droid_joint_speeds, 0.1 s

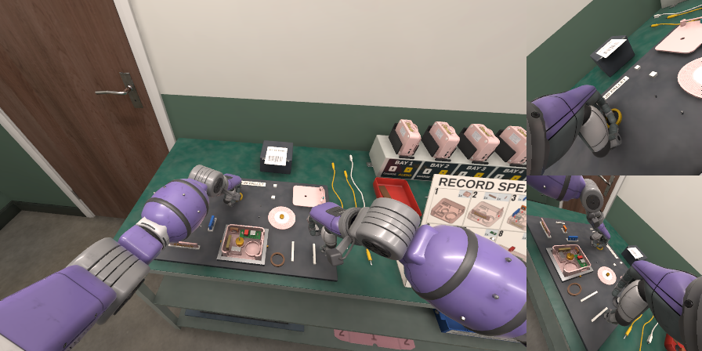R joints 37 45 -50 124 28 -70 35, 390 -101 136, 0 0 -100, 90 45 0, 17, tips 15 24 124, 15 70 126, 6 44 74, -10 40 66. L joints 48 15 -35 55 27 -46 6, 591 144 10, 0 0 -100, -97 24 0, 0, tips 17 -37 106, 19 -52 108, 6 -43 72, -10 -40 64. Torso joints 525. Base. Head 5 45. Camera 102 7 624, 71 6 -70, 8 -100 0

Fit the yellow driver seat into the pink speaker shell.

[0.00, 0.00, 0.00, 0.00, 0.00, 0.00, 0.00, 0.82, 0.000, 0.000, 0.000, 0.000, 0.000, 0.000, 0.000, 0.000, 0.000, 0.000, 0.000, 0.000, -0.02, 0.11, 0.04, 0.42, -0.04, -0.33, 0.12, 1.00, 0.000, -0.010, -0.001, 0.001, 0.010, 0.000, 0.000, -0.001, -0.012, 0.000, 0.000, -0.012, 0.000, 0.000, 0.000, 0.00, 0.00, 0.00]
